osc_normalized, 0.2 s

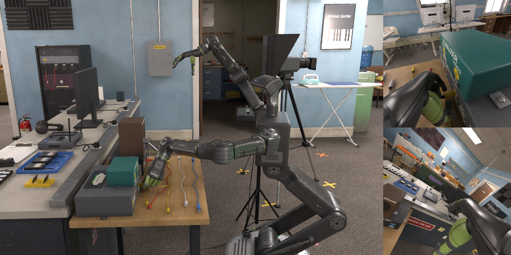R 519 -66 1343, 34 0 -94, 94 1 34, 96, tips 15 -12 123, 21 106 124, 4 106 125, -13 107 122, -28 104 102. L 593 483 871, 51 12 -85, 24 -97 1, 13, tips 17 -27 106, 17 -67 108, 7 -44 69, -10 -41 62, -21 -40 55. Base. Camera 111 1773 1516, 19 -95 -26, -98 -19 -1

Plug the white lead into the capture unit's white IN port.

[0.000, 0.000, 0.000, 0.000, 0.000, 0.000, -1.00, 0.000, 0.000, 0.000, 0.000, 0.000, 0.000, 0.000, 0.000, 0.000, 0.000, 0.000, 0.000, 0.000, 0.000, 0.000, -0.019, -0.003, 0.058, 0.000, 0.000, 0.000, 0.76, 0.000, 0.000, 0.000, 0.003, 0.006, 0.001, -0.003, 0.005, 0.011, 0.000, 0.000, 0.000, -0.001, -0.003, 0.007, 0.000, 0.000, 0.000]
